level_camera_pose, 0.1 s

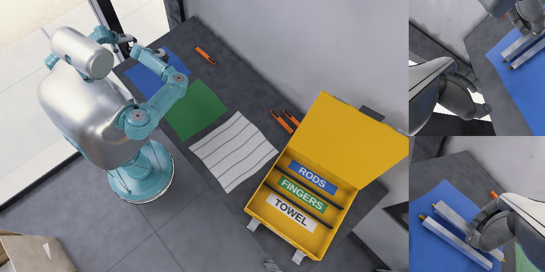R -300 1288 991, 0 100 0, 77 0 64, 13, tips 15 32 124, 21 60 125, 4 61 125. L -468 1255 1063, -1 100 1, -71 0 -71, 36, tips 15 -21 124, 21 -72 125, 4 -72 125. Base. Camera 1339, -4 92 39, 100 4 0
R425822498500600500577500564013t500500500i500500500m500500500 L383814516499600501429500429036t500500500i500500500m500500500 B500500500

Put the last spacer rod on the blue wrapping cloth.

R425823498500600500576500565000t503514496i500490496m500496498 Lt500501500
